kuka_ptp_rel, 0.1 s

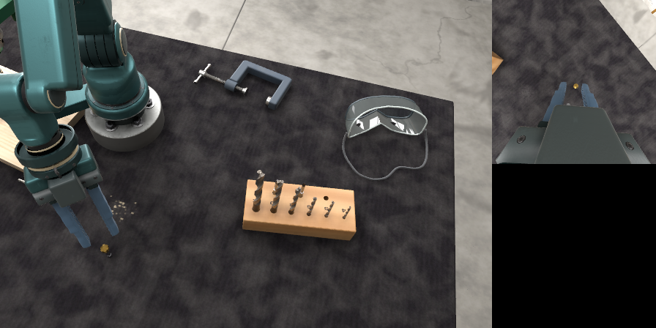R joints 23 8 122 13 34 -31, 256 -119 97, 32 0 -95, -3 -100 -1, 31. Camera 546 -55 644, -45 29 -84, 49 87 4

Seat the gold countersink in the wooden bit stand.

PTP_REL {A1 0.06, A2 0.23, A3 0.10, A4 0.15, A5 -0.31, A6 -0.22}
